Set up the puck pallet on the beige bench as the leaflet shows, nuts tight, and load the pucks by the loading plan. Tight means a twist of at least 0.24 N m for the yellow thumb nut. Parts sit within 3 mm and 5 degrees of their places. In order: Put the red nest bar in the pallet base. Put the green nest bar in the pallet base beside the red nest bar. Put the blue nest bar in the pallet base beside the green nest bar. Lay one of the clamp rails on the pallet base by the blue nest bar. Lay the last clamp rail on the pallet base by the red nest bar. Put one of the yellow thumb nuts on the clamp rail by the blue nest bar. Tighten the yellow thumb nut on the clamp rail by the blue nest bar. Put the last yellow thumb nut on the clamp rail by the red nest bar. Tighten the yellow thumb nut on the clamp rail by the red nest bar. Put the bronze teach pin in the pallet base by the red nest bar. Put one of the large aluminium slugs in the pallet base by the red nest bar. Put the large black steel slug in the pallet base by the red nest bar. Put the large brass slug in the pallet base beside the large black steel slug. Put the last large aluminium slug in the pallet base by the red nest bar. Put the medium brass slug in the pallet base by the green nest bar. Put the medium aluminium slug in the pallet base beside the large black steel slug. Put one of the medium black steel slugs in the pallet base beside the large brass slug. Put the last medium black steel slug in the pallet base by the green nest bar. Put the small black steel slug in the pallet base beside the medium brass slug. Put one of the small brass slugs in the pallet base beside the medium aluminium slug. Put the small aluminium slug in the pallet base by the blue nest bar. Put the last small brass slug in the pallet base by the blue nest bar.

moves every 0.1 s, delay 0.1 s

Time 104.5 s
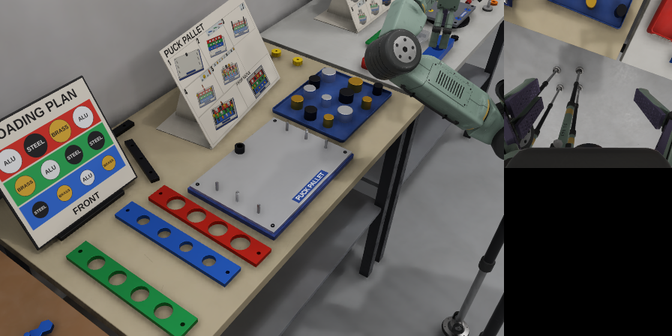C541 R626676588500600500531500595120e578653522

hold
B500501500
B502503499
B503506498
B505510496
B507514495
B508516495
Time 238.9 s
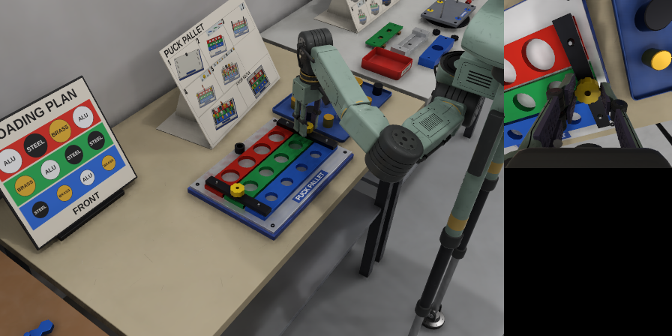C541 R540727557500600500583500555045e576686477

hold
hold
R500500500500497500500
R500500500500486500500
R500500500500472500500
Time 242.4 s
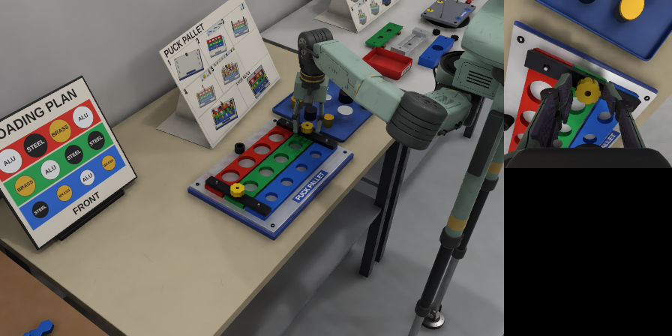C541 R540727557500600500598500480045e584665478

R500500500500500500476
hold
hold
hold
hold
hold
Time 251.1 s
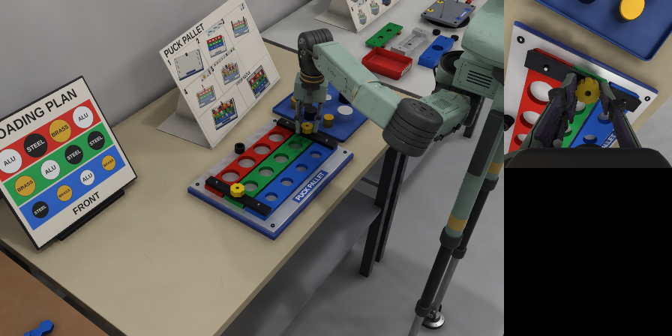C541 R540728557500600500598500481031e583669477

R500500500500502499500
R500500500500514500500
R500500500500528500500
R500500500500541500500e493520498
R500500500500551500500
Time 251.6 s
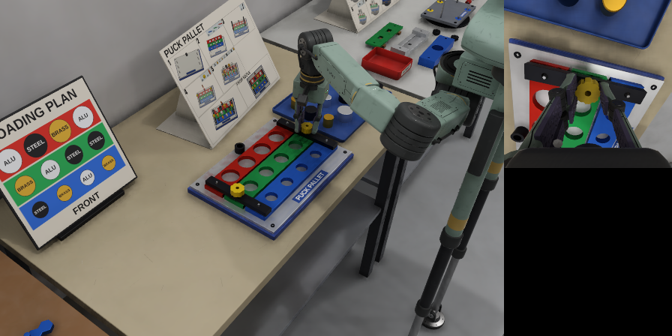C541 R540728557500600500584500445031e581673476

R500500500500555500500
R500500500500556500500
R500500500500555500500e498505500
R500500500500555500500
R500500500500555500500e499500501
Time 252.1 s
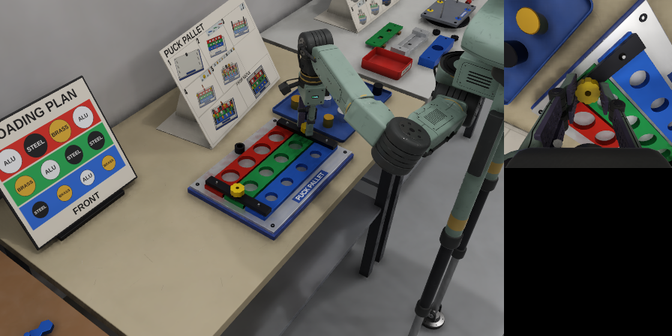C541 R540728557500600500495500400031e578681476

R500500500500555500500e500498501
R500500501500557500500
R500500501500556500500e499500501
R500500501500556500500e500497501
R500500501500555500500e500497501
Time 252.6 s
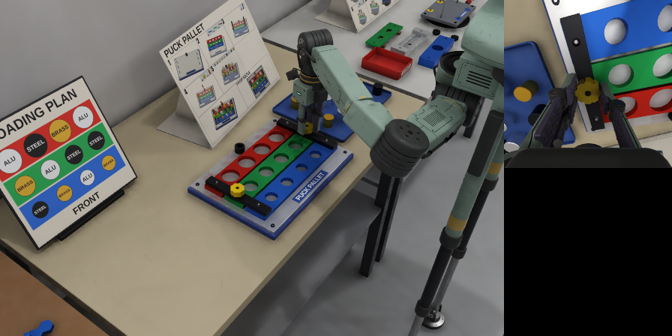C541 R540728557500600500412500453031e578681476

R500500501500555500500e500499500
R500500501500555500500e499501500
R500500501500556500500e500498500
R500500501500556500500
R501500501500556500500e501497500
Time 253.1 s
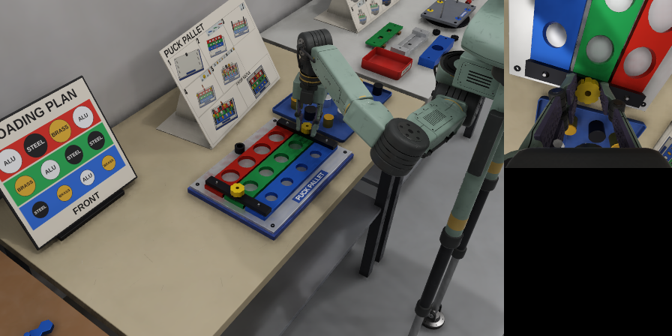C541 R540728557500600500415500552031e578682476

R501500501500556500500e501497500
R501500501500556500500e501497500
R501500501500555500500e500499500
R501500501500556500500e499502500
R501500501501556500500e502498499
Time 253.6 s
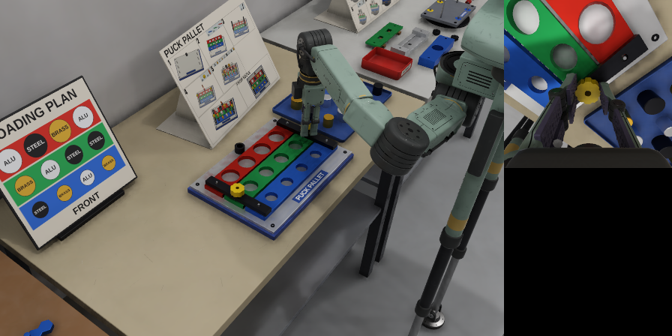C541 R540728557500600500502500600031e578681476

R501500501500555500500
R501500500500553500500
R501500500500547500500
R501500500500535500500
R501500500500520500500
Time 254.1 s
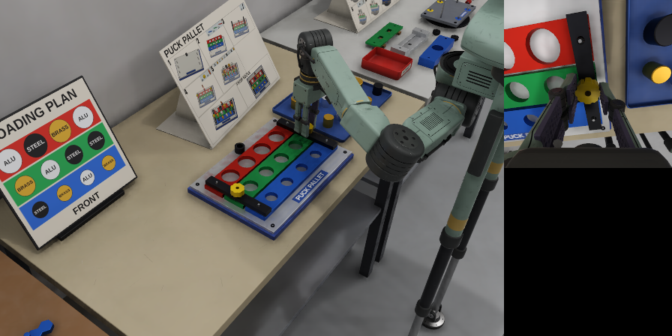C541 R540728557500600500579500561031e576686476

hold
hold
hold
R501500500500500500514
hold
hold
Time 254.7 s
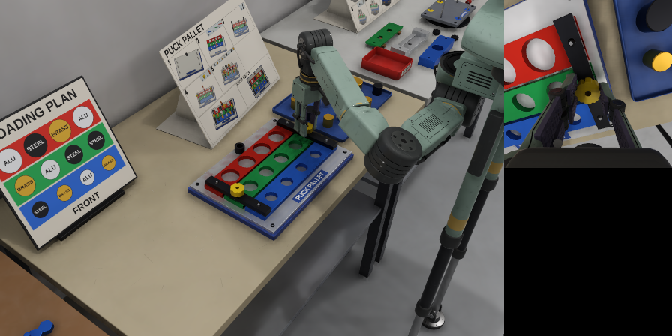C541 R540728557500600500583500555032e576687476

hold
hold
hold
R500500500500493500500
R500500500500480500500e503491499
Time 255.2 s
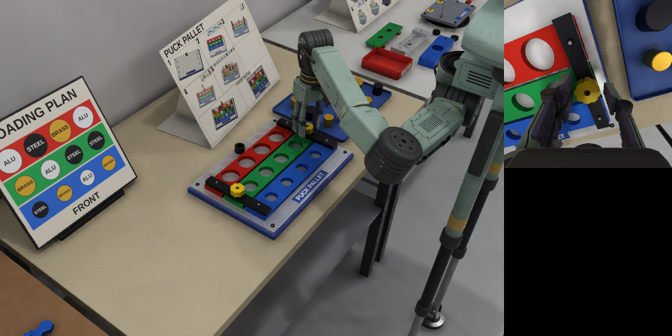C541 R540728557500600500582500557045e576687476

R500500500500467500500
R500500500500457500500
R500500500501451500500
R500500500501449500500e508482499
R500500500500449500500
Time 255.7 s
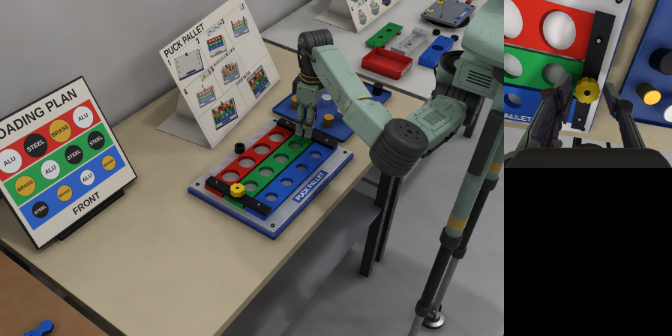C541 R540728557500600500524500597045e579678476

R500500500500448500500
R500499500500449500500
R500499500500449500500e508478503
R500500500501449500500e505490501
R500500500501448500500e502497500
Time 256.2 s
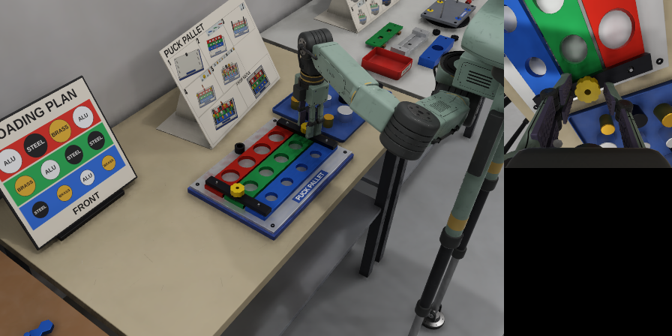C541 R540728557500600499434500575045e583669477

R500500500500449500500e501499499
R500500500500449500500e500500500
R500500500500448500500e500502499
R500500499500449500500e500501500
R500500500500448500500e502495501
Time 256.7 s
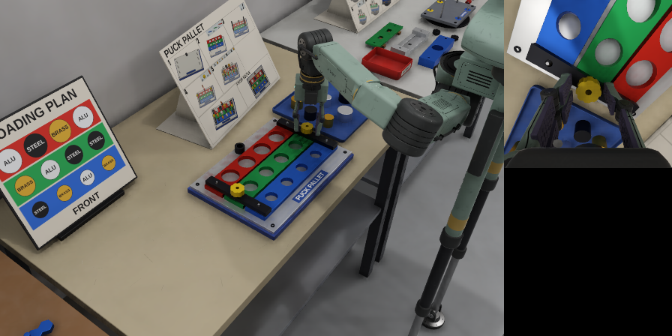C541 R540728557500600500401500488045e583669477

R500500500500449500500e499501501
R500500500500449500500e500501500
R500500500500449500500e498505499
R500500500500453500500
R500500500500461500500e501495502
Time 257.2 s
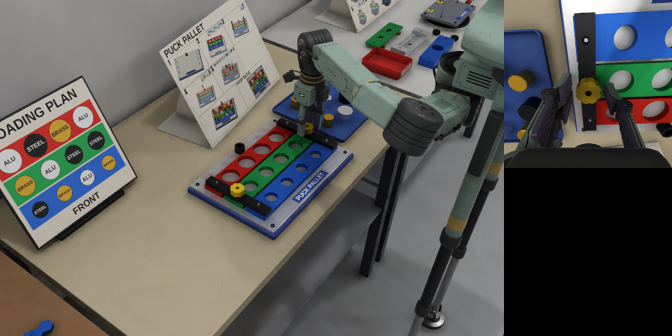C541 R540728557500600500451500413045e583668477

R500500500500474500500e500501500
R500500500500489500500
R500500500500497500500
hold
hold
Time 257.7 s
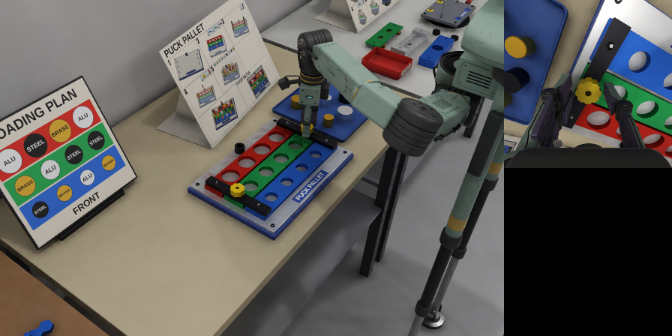C541 R540728557500600500481500402045e583668477

R500500500500501500476
hold
R500500500500500500500
hold
hold
hold
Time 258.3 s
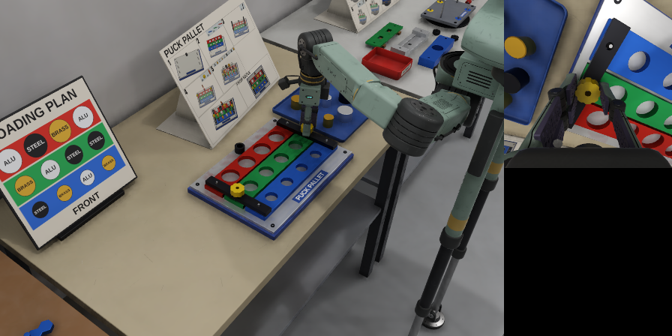C541 R540728557500600500481500402031e583668477

hold
hold
R500500501500507500500
R500500501500519500500
R500500501500531500500
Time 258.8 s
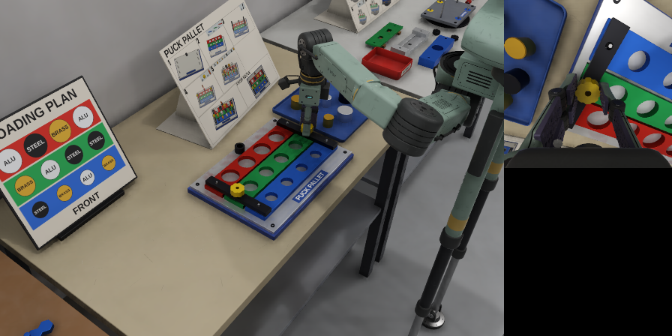C541 R540728557500600500474500403031e582670477

R500500501500542500500
R500500501500548500500
R500500501500550500500
R500500501500551500500
R500500501500550500500
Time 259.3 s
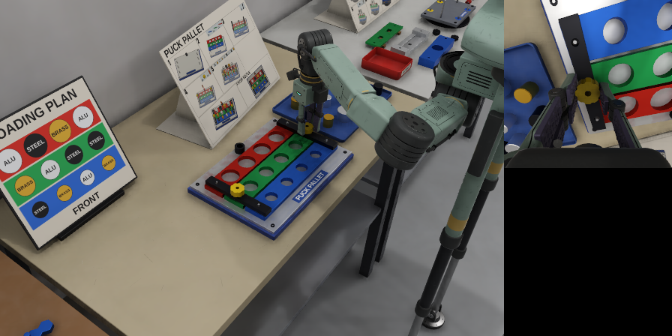C541 R540728557500600500412500453031e579679476

R500500501500551500500e498504500
R500500501500551500500e499501500
R500500501500551500500e499502500
R500500501500550500500e501497500
R501500501500551500500
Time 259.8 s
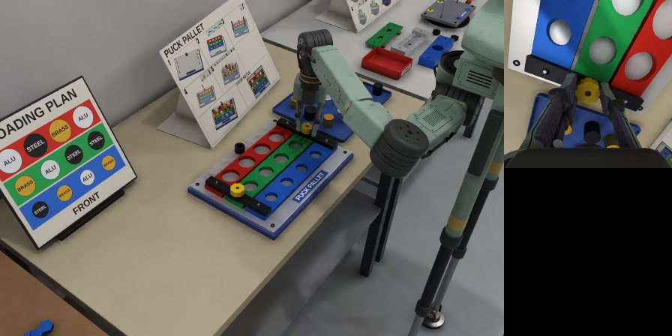C541 R540728556500600500409500542031e578681476

R501500501500552500500e500498501
R501500501500552500500e501497500
R501500501500550500500
R501500501500547500500e501497500
R501500501500539500500
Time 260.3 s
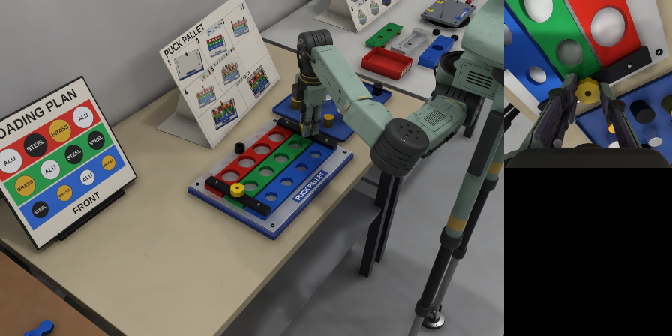C541 R540728557500600500480500598031e578681476

R501500501500531500500e499502500
R501500501500528500500
R501500500500526500500e499502501
R501500500500521500500e503492500
R501500500500515500500e504489500
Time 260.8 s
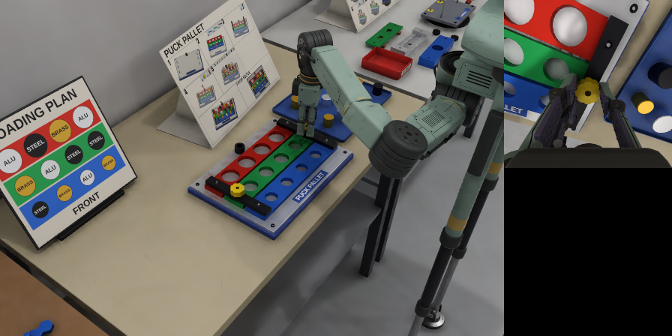C541 R540728557500600500532500595031e578681476

R501500500500508500500
hold
hold
R501500500500507499500
R501500500500511499500
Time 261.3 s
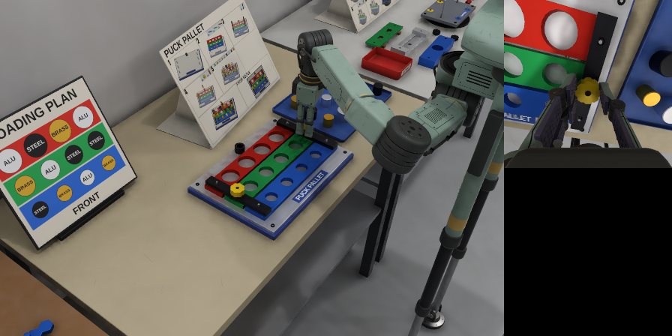C541 R540728557500600500540500592031e579680476

R501500500500509500500
hold
hold
R501500500500503500514
hold
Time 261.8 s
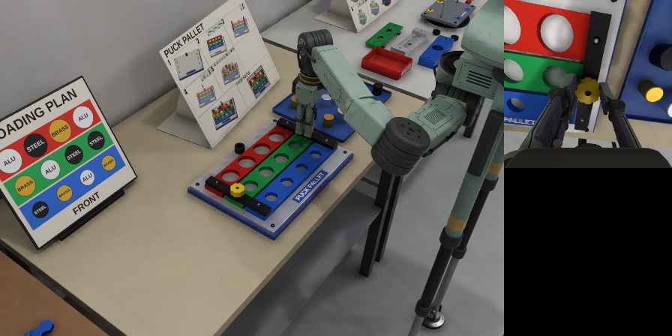C541 R540728557500600500547500588031e579680476

hold
hold
hold
hold
R500494500
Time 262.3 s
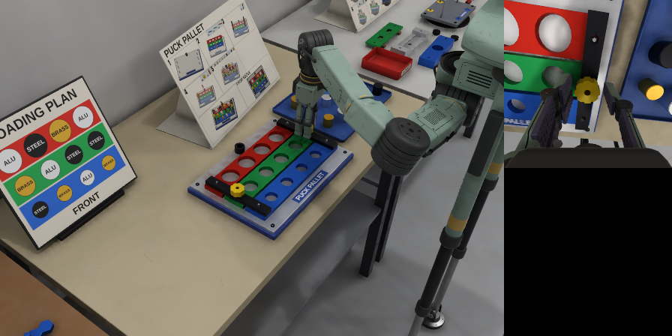C541 R540728557500600500549500587045e579680476

R500485500
R502478507500500500486
R505477519
R507482533e483479522
R509491546501500501500
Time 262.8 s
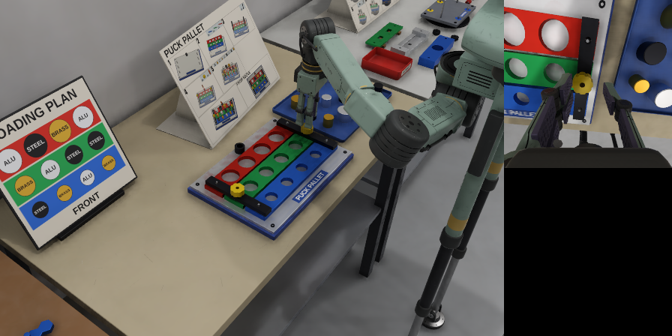C541 R542719562500600500549500587038e574673482

R509498552502500502500
R508500554502500503500
R505500554502500503500
R502500554502500503500
R499500554502500503500
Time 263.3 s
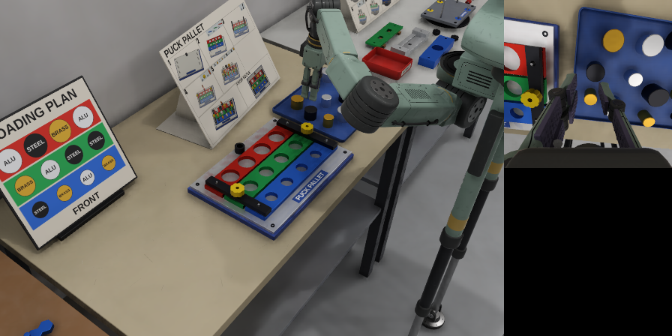C541 R545717593495600502549501587031e560666503

R497500555503500503500e474506548
R494500554503500503500e477510548
R492501554503500503500e483503549
R489500553502500504500
R486500553502500504500
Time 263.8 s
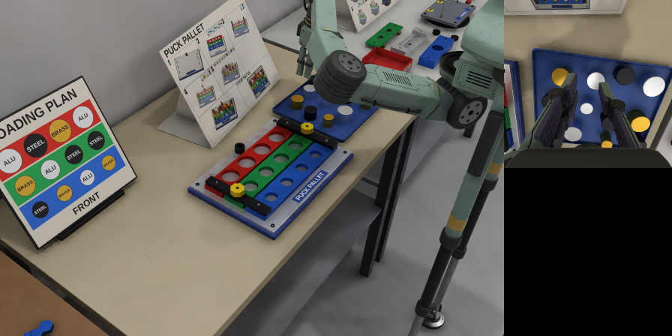C541 R543717620491599505549500587031e549667530

R483501553503500503500
R481501552503500503500
R479500551502500504500
R477500549502500504500
R474500548503500504500
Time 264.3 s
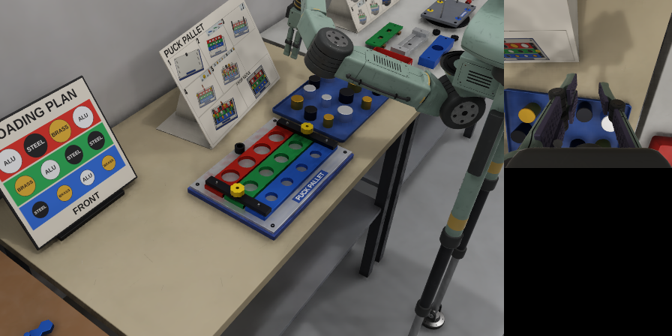C541 R533717648485599508549501587031e548668556

R471501547503500504500
R469500547
R468500546502500503500
R468502543
R469505538
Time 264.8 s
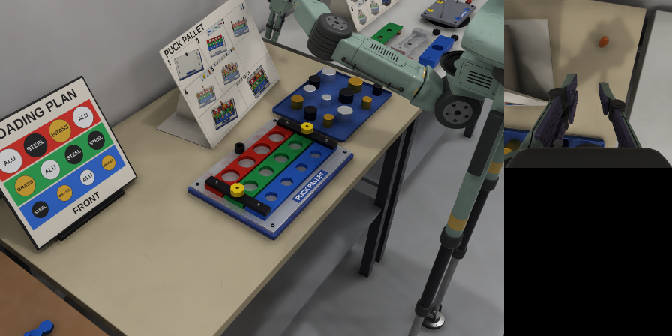C541 R518717673482598511549500587031e554673584

R474508529
R483513518
R490513508
R495507502
hold
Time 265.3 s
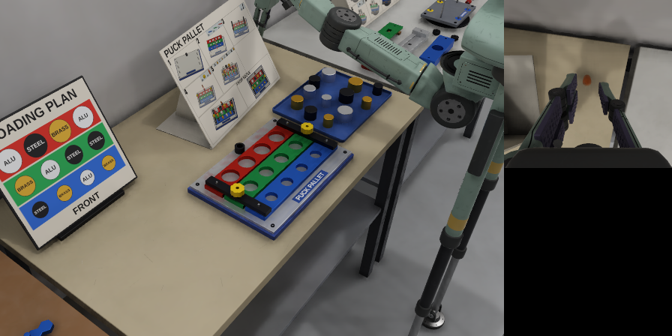C541 R509722684481598511549500587031e562678599

hold
hold
R499509500
R499518500
R500524500
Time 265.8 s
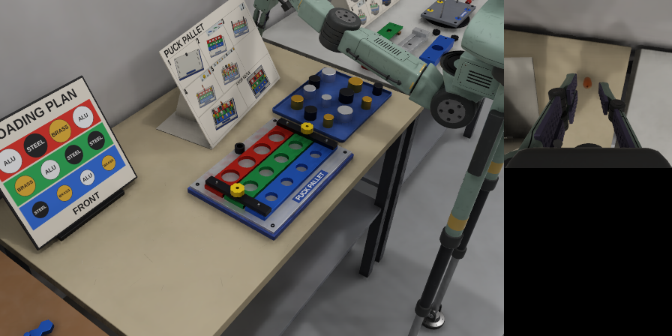C541 R508725684480597511549500587031e560680597

R500524500
R500520500
R500513500
R500507499
hold
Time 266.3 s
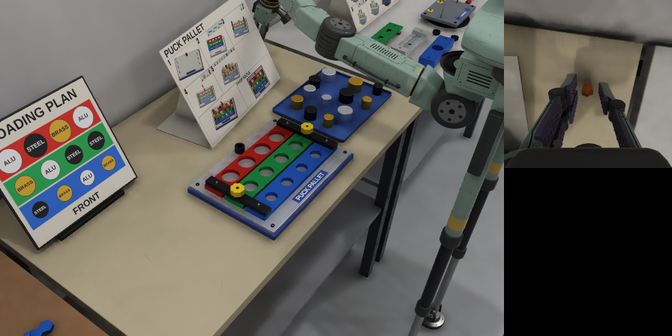C541 R509735685480597511549500587031e558684596

hold
R500500500500500500469
hold
hold
hold
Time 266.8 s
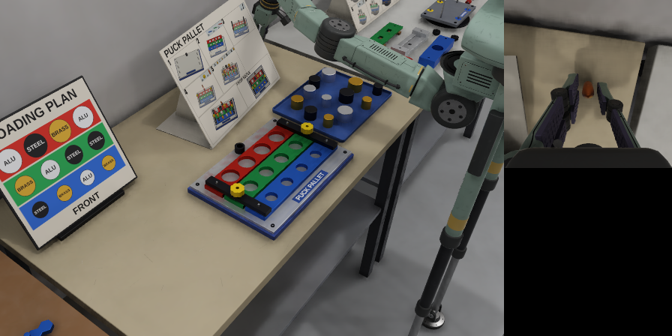C541 R508735684480597511549500587019e558684595

hold
hold
hold
hold
R501498500
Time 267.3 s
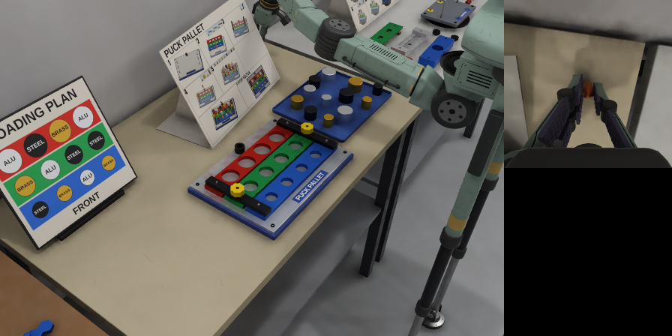C541 R508735684480597511549500587015e558684595

R503490498
R506482495
R516477487
R527475478500499499500
R534479470
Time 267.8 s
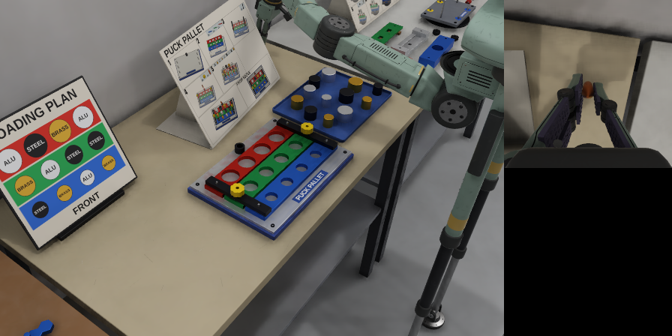C541 R513727680480597512549500587015e554677586

R537484466499499499500
R536488462499498499500
R535491459
R530495456499498499500
R525497453499498499500
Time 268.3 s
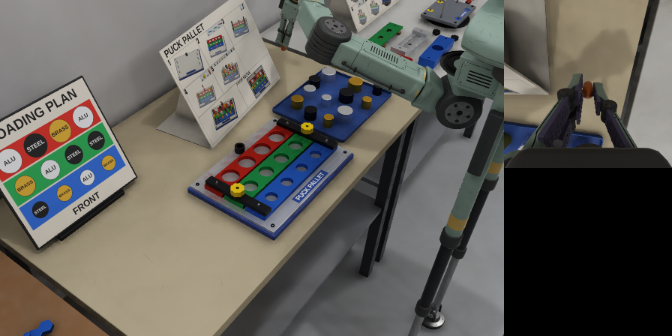C541 R534720658479597511546500589015e549668561

R518499449499497498500
R511499447e494511452
R502500445499498499500e495517450
R494500447499497499500
R489500446
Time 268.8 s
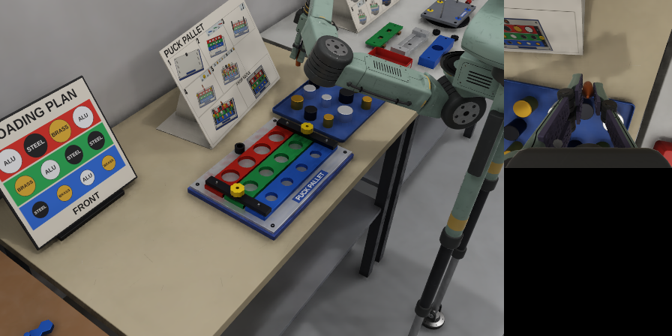C541 R539719633479597510543500590015e547671534

R486500448500498499500
R482500448500498500500
R480500449499498500500
R479500450499498500500
R477500450500498499500e519503459
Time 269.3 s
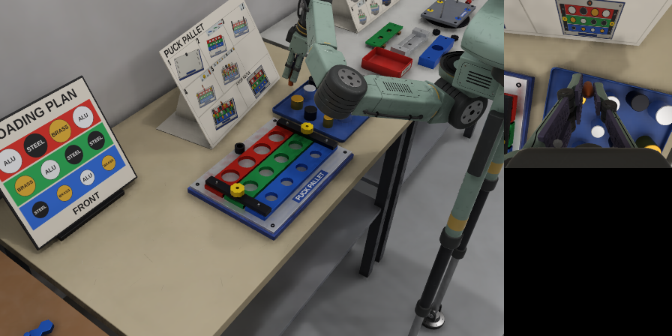C541 R530719605479597509540500592015e554675508

R477500451500498499500e521501462
R476500452499498500500
R475500453499498501500
R474499453
R473499452500498500500
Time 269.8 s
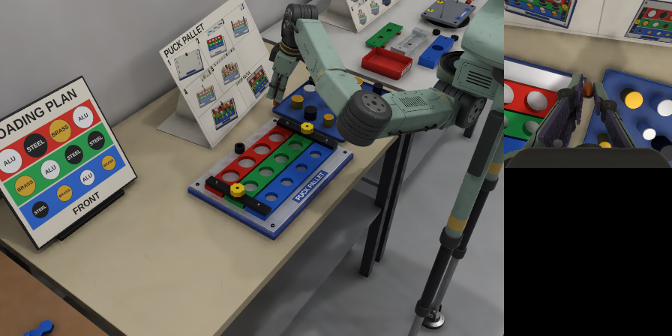C541 R517719578479597508536500593015e565678490

R473500453500498500500
R473500455
R471500454499499500500
R473501458
R475503462500499501500
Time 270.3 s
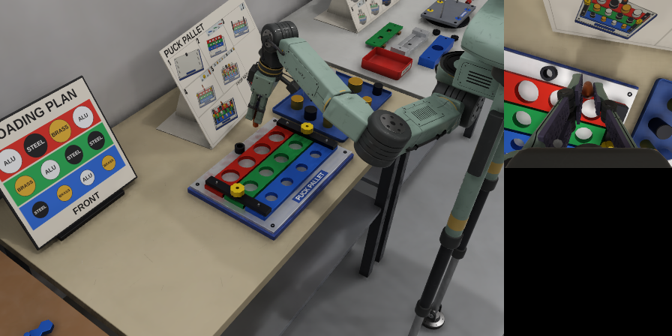C541 R502719553480598508534500594015e572682481

R482505473500499501500
R488506483
R494504492
hold
hold
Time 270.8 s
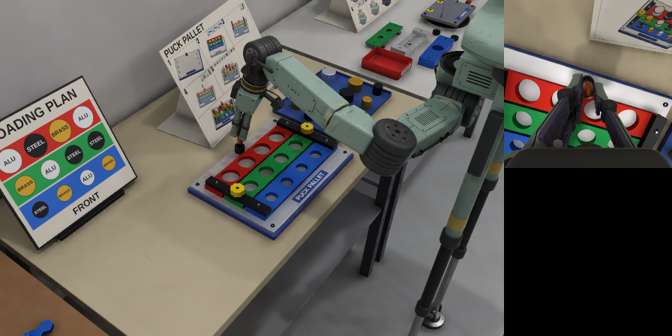C541 R495722542479597508533500594015e573684479

hold
hold
R500504500
R500509500
R500512500
